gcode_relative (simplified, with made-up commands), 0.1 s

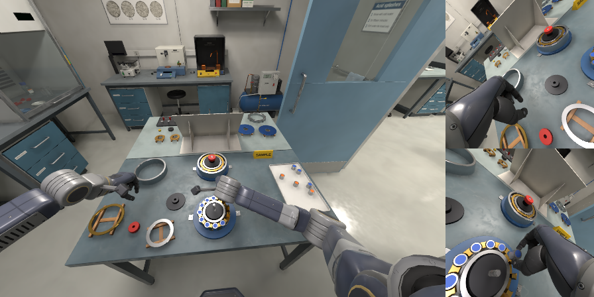R 487 -25 86, -1 0 -100, 100 -1 -1, 10, tips 15 29 124, 15 62 126, 6 45 63, -10 42 56, -22 42 51. L 461 311 173, 0 0 -100, -99 17 0, 6, tips 15 -32 125, 16 -62 125, 6 -44 74, -10 -40 66, -22 -39 60. Base. Camera 118 -5 681, 75 -6 -66, -8 -100 0

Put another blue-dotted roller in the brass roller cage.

T1 G91 G1 X0.6 Y0.5 Z-5.9 A0.0 B-0.2 C0.0 S0.0
T1 M100 (thumb) 0.9 -1.8 0.7
T1 M100 (index) 0.0 1.6 0.7
T2 G91 G1 X0.0 Y0.0 Z0.0 A0.0 B0.0 C0.0 S5.3
